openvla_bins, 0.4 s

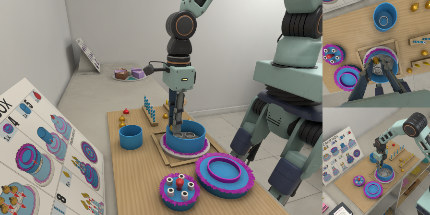R 42 49 584, -3 92 40, -30 -39 87, 25. Base. Camera 383, 2 -91 -40

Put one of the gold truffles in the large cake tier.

133 125 135 128 128 128 41 128 128 128
